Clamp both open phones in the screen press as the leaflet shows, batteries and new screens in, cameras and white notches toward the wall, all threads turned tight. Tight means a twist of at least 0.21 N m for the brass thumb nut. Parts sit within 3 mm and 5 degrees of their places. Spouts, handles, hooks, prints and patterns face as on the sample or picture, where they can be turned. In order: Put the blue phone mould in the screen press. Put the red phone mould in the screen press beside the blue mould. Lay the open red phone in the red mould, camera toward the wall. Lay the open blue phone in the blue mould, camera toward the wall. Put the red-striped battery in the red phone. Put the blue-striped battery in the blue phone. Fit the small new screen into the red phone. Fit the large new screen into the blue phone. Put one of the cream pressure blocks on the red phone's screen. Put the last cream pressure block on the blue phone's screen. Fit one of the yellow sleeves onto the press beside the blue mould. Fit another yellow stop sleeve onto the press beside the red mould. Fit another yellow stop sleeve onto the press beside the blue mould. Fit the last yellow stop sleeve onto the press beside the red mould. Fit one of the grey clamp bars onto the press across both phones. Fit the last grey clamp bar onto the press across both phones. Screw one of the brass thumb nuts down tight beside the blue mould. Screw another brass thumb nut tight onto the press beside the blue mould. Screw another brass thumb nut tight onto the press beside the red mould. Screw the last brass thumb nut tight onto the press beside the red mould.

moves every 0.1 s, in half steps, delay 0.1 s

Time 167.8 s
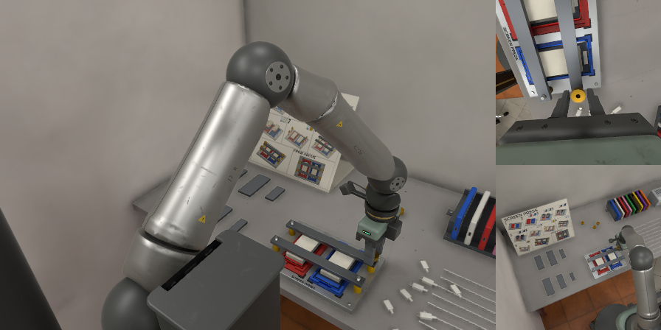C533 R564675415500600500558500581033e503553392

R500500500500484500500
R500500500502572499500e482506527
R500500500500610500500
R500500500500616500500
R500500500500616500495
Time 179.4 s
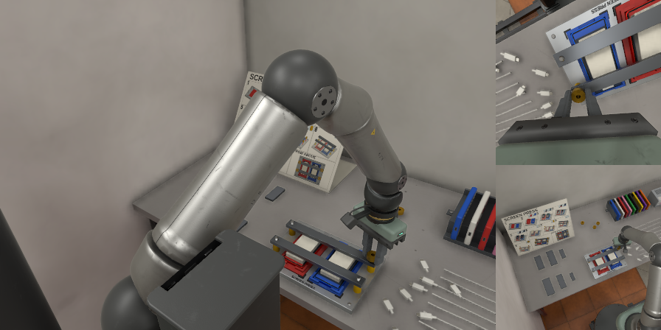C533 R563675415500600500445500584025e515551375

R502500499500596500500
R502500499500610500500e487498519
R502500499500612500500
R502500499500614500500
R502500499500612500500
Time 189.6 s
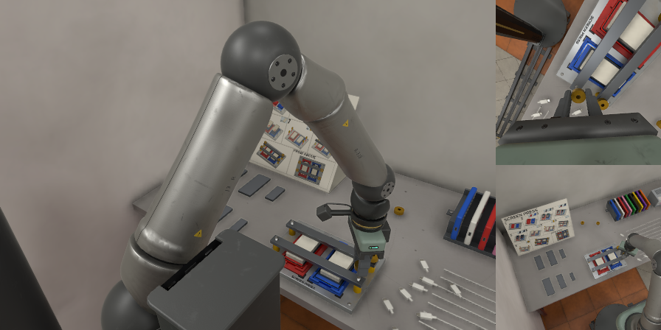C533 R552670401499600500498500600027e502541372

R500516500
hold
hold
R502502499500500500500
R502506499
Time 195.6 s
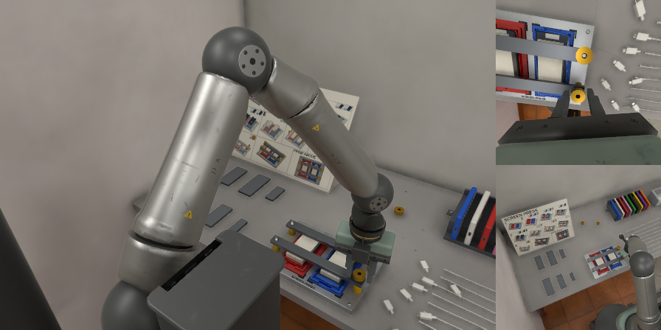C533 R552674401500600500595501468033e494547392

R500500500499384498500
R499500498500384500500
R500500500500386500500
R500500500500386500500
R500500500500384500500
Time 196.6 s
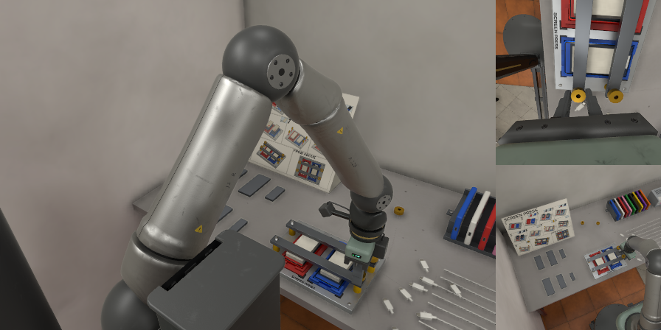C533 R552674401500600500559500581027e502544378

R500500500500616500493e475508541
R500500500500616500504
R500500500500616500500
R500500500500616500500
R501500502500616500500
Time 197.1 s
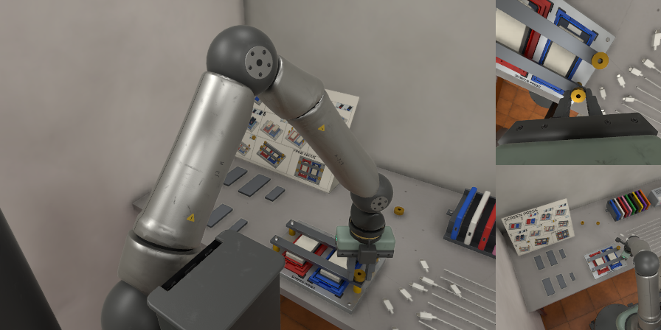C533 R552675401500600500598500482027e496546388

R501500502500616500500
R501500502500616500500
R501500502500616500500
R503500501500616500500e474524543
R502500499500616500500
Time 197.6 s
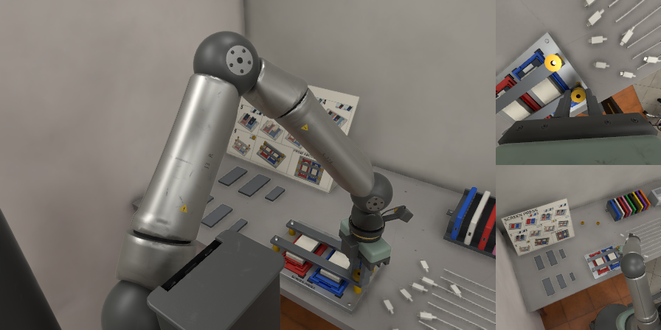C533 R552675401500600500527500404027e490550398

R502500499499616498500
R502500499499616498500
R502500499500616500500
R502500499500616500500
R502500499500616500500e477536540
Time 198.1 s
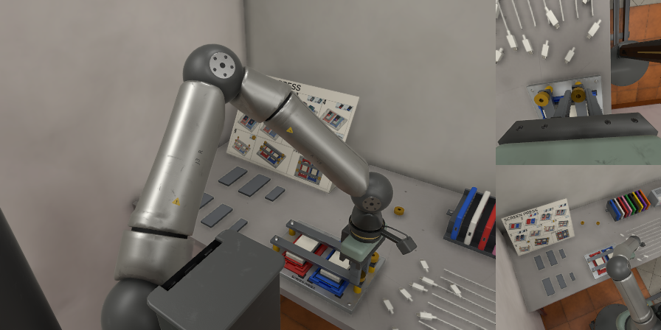C533 R552675401500600500425500434027e483558409

R502500499500616500500
R502500499499616498500
R502500499500616500500
R502500499500616500500
R500500500498608501500e483538528
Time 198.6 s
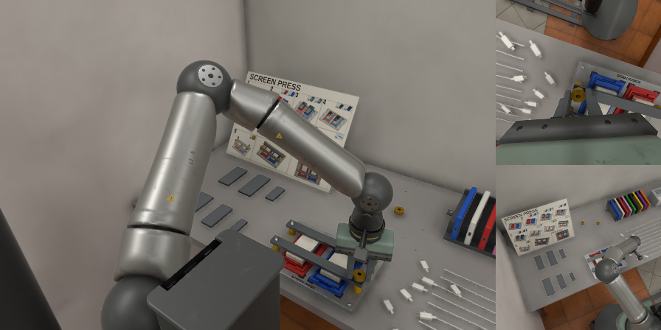C533 R552675401500600501407500538027e478567419

R500500500498566501500
R500500500500522500500
hold
hold
R500500500500450500510
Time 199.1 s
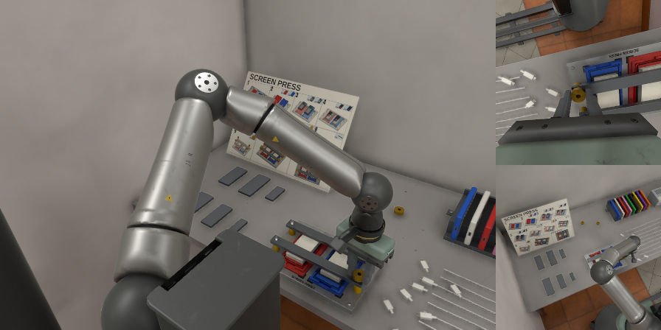C533 R552675401500600500430500572027e476573422

R500500500500400500506
R499500498500386500500e514466473
R499500498500384500500
R500500500500382500500
R500500500500384500500
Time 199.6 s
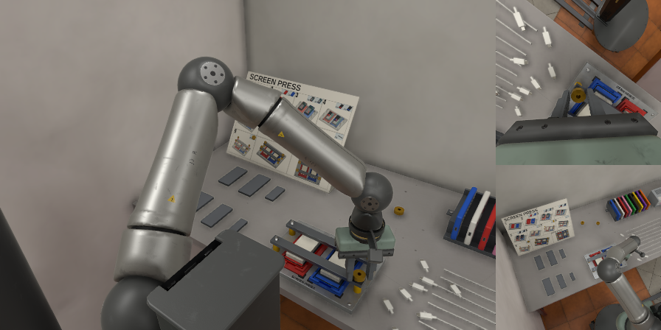C533 R552675401500600500401500487033e479565417

R500500500500384500500e518468469
R500500500500384500500
R500500500500384500500
R499500498500384500500
R500498500500384500500
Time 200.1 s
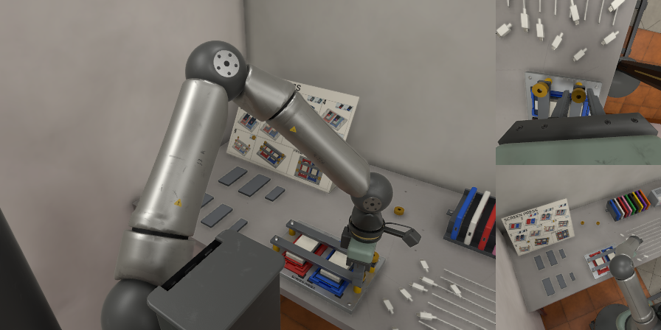C533 R552675401500600500468500405033e485556407

R500498500500384500500
R500500500500384500500
R500500500500384500500e520484468
R500500500500384500500
R498500501500386500500
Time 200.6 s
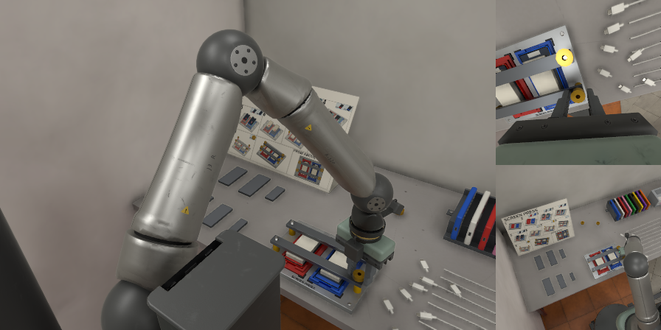C533 R552675401500600500572500430033e491549396

R500500500500386500500
R500500500500384500500
R500500500500384500500
R499500498500384500500
R500500500500384500500
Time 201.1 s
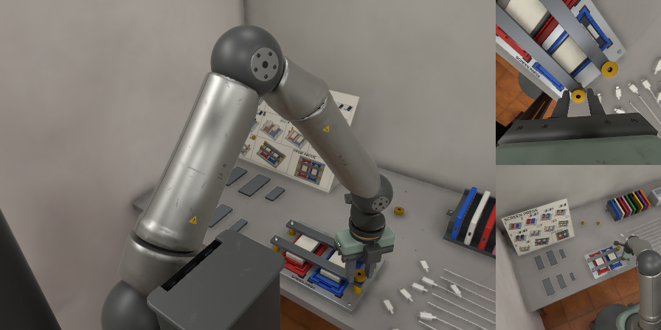C533 R552675401500600500594500534033e498545386

R500500500500384500500
R500500500500386500500
R500500500500402500488
R500500500500484500500
R500500500500570500500
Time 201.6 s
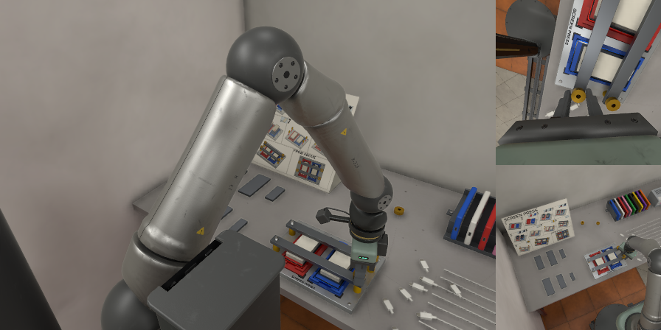C533 R552675401500600500527500596027e504544376

R500500500500610500500
R500500500500618500500e475506541
R500500500500616500493
R500500500500616500504
R500500500500616500500
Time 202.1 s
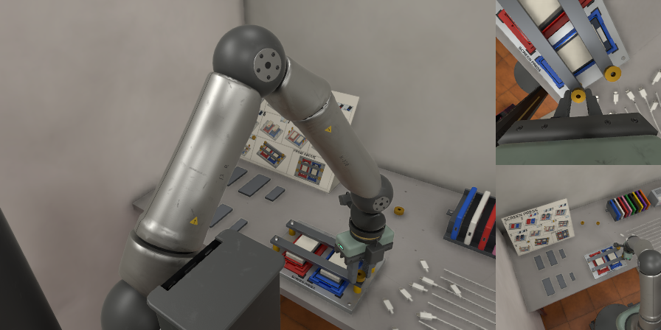C533 R552675401499600500596500526027e499545385

R500500500499616498500
R500500500500616500500
R500500500500616500500
R500500500500614500500
R500500500500616500500e473524544
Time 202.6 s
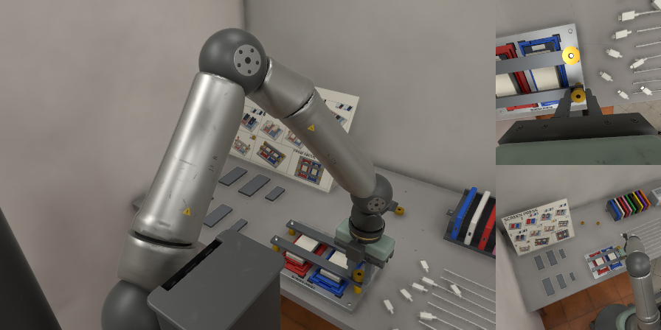C533 R552675401500600500566500425027e492548395

R500500500500616500500
R500500500500616500500
R500500500500616500500
R500500500500616500504
R500500500500616500500
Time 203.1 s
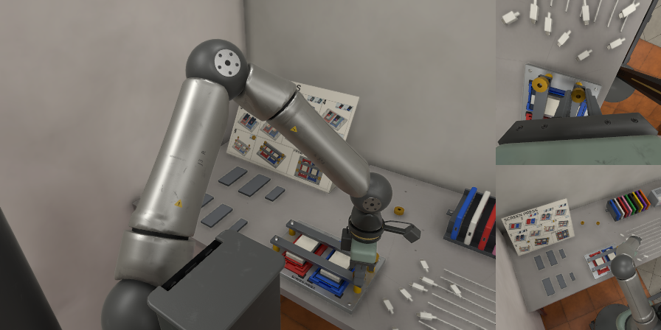C533 R552675401500600500461500408025e485555406

R500500500500616500500
R500500500500616500500e479538539
R500500500500616500500
R500500500500616500500
R500500500500616500500
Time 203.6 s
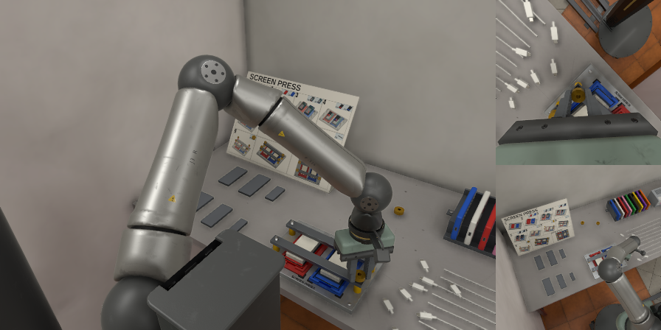C533 R552675401500600500400500494025e479564416

R500500500500616500500e485540529
R500500500500608500500
R500500500500566500500
R500500500500522500500
R500500500500504500500
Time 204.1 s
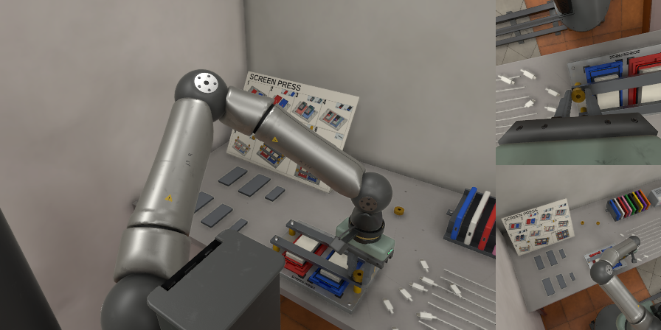C533 R552675401500600500430500572025e476573423

hold
R500500500500492500510
R500500500500450500508
R500500500500406500500e511474481
R500500500500388500500
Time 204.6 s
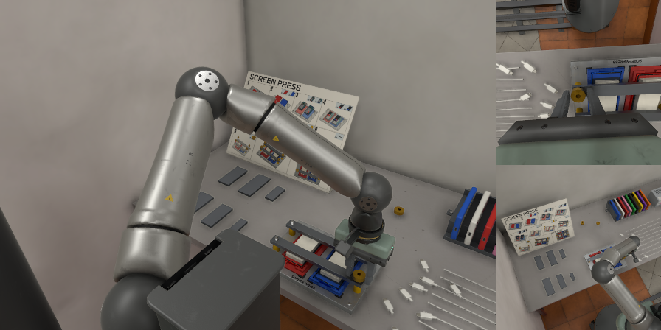C533 R552675401500600500414500551033e476571422

R500500500500384500500
R502500499500384500500
R500500500500384500500
R500500500500384500500e518470469
R500500500500384500500
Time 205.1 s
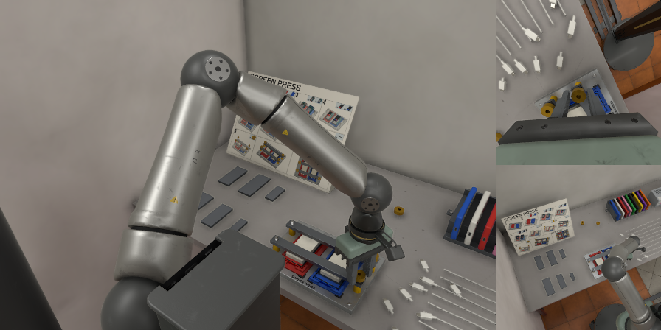C533 R552675401500600500416500445033e481561413

R500500500500384500500
R500498500500384500500
R500498500500384500500
R500500500500384500500
R499500498500384500500
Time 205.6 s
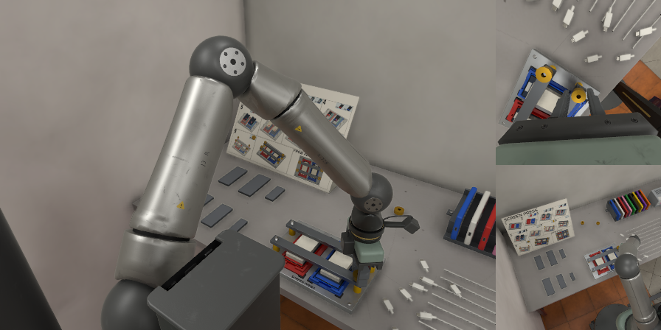C533 R552675401500600500512500401033e487553403

R500500500500384500500
R500500500500384500500
R500500500500384500500e519486471
R500500500499386498500
R500500500500386500500
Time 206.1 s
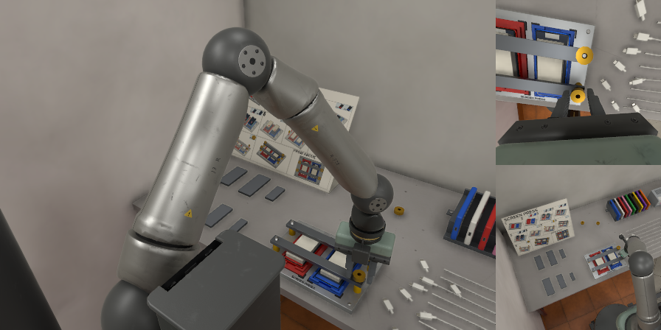C533 R552675401500600500595500468033e494548392

R499500498500384500500
R500500500500384500500
R500500500500384500500
R502500499500384500500
R500500500500384500500
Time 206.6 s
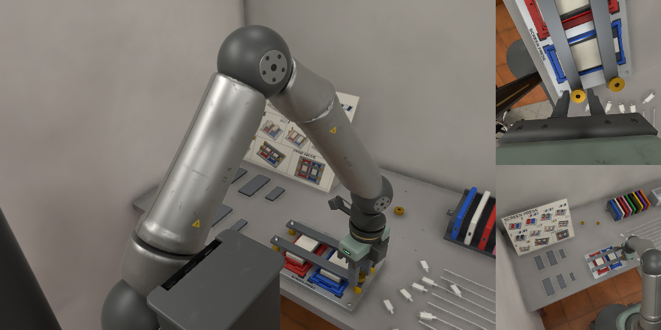C533 R552675401500600500570500571033e500545382

R498500501500402500487
R500500500500484500500
R500500500500572500500
R500500500500610500500
R500500500500616500493
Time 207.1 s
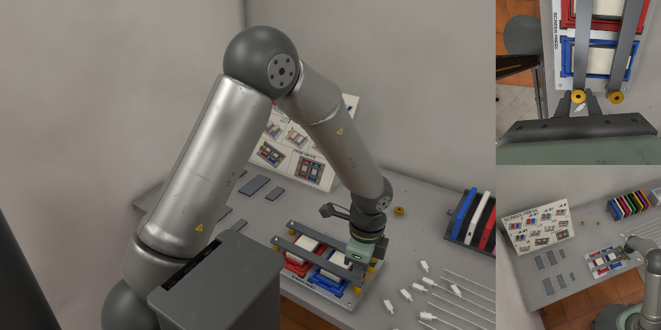C533 R552675401500600500559500581027e503544379

R500500500500618500504e473508542
R500500500500616500500
R500500500500616500500
R500500500500616500500
R500500500498616501500
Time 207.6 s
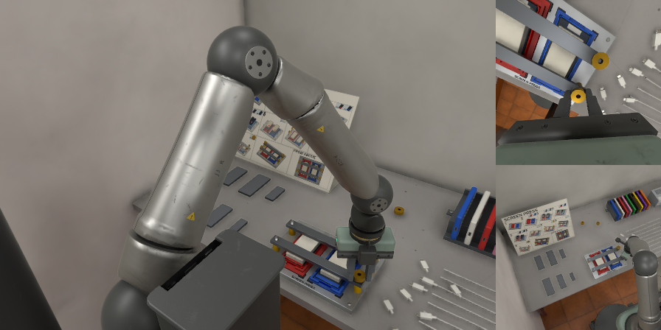C533 R552675401500600501598500482027e496546389

R500500500498616501500
R500500500500616500500
R500500500500616500500
R500500500500616500500e473526544
R502500499500616500500
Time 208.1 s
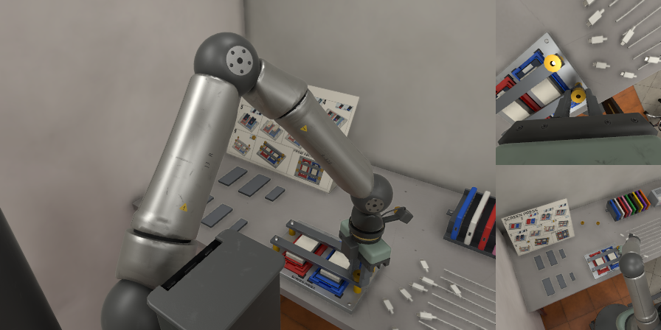C533 R552675401500600500527501404027e490551399

R502500499500616500500
R502500499498616501500
R502500499498616501500
R502500499499616498500
R502500499499616498500
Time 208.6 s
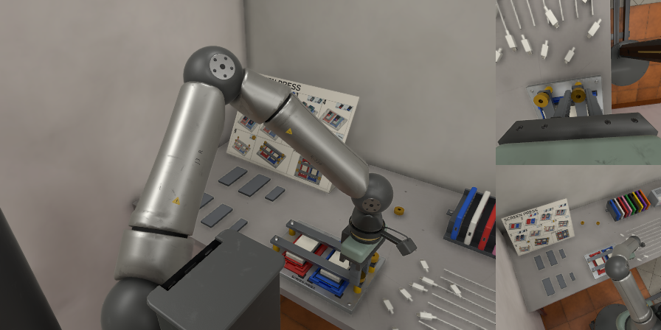C533 R552675401500600501425500434027e483559411

R502500499500616500500e477538535
R502500499500616500500
R502500499498616501500
R500500500498616501500
R500500500500608500500
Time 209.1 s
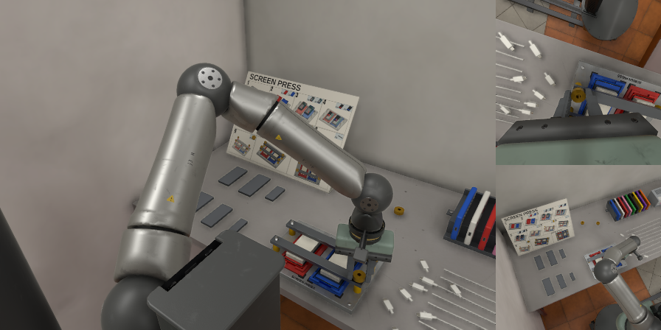C533 R552675401500600500408500538027e478569420

R500500500500566500500e491526518
R500500500500522500500
hold
hold
R500500500499452498510
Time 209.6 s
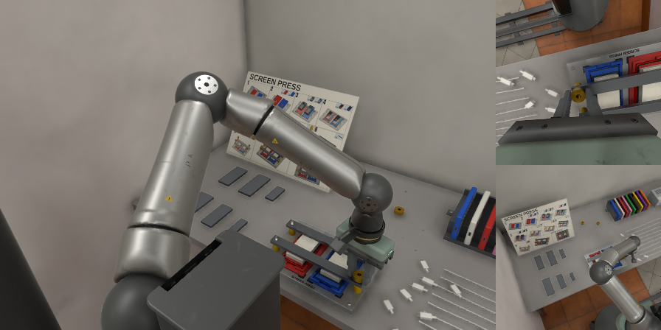C533 R552675401500600500430500572027e476574423

R500500500499404498506
R500500500500388500500
R500500500500388500500
R500500500500388500500
R499500498498388501500e516470474
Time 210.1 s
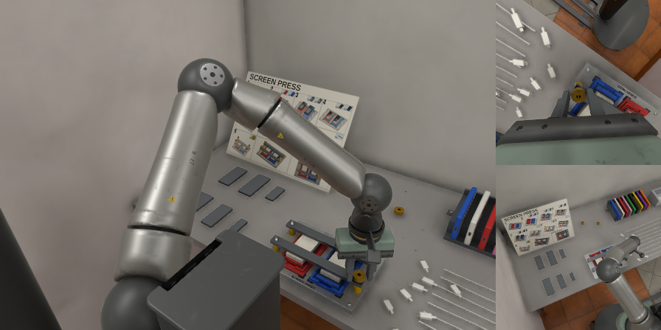C533 R552675401500600500400500490033e479566417

R499498498498388501500
R500500500500388500500
R502500499500388500500
R500500500500388500500
R498500501500388500500e519476466
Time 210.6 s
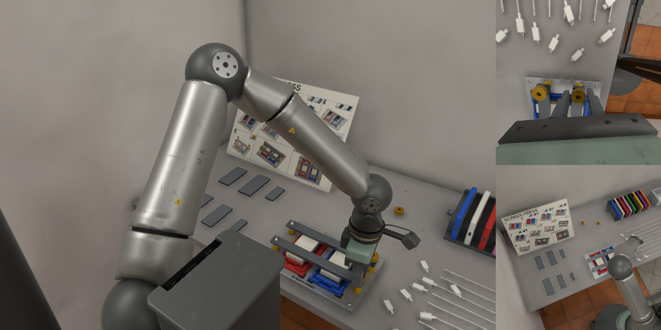C533 R552675401500600500462500408033e484557409

R500498500500388500500
R500500500500388500500
R500500500500388500500
R500500500498388501500
R500498500500388500500
